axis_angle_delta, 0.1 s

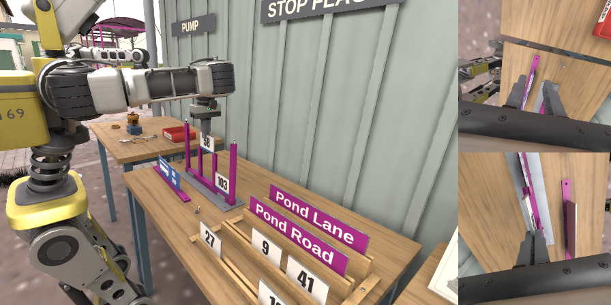R 473 -14 226, 0 0 -100, -100 2 0, 3. L 357 307 302, 0 0 -100, 100 -2 0, 30. Base. Camera -18 -779 493, 58 73 -35, 79 -61 3

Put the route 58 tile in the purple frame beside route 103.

right position: 0.0 0.0 -2.0; rotation: 0.56 -0.82 0.10 0.1; gripper: 0.0
